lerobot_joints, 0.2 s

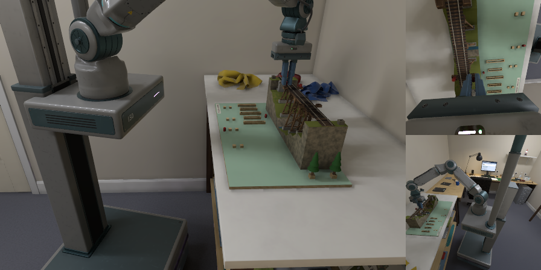R joints 14 53 54 87 -46 63 -55, 605 185 162, 0 0 -100, -96 -26 0, 8. Torso joints 554. Base. Camera 548 -745 440, -21 86 -47, 97 23 0
{"j1.pos": 14.0, "j2.pos": 52.7, "j3.pos": 53.7, "j4.pos": 87.4, "j5.pos": -45.8, "j6.pos": 63.4, "j7.pos": -55.4, "grip.pos": 7, "t1.pos": 554.4, "forward.pos": 0.0, "left.pos": 0.0, "turn_left.pos": 0.0}

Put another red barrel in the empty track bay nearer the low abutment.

{"j1.pos": 14.0, "j2.pos": 53.1, "j3.pos": 53.2, "j4.pos": 87.8, "j5.pos": -46.1, "j6.pos": 62.6, "j7.pos": -55.2, "grip.pos": 5, "t1.pos": 554.4, "forward.pos": 0.1, "left.pos": 0.0, "turn_left.pos": 0.0}
